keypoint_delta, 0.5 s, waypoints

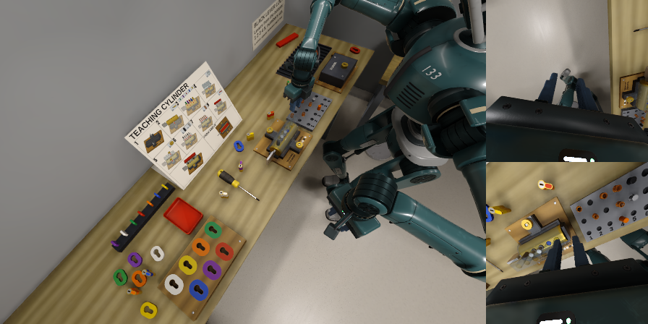R 161 678 600, -1 100 0, 76 1 65, 21. L 215 607 136, 0 100 0, -44 0 90, 36. Base. Camera 823, -6 88 47, 100 7 0

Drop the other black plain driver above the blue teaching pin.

R578519654502500501502499501 L500500500 B500500500
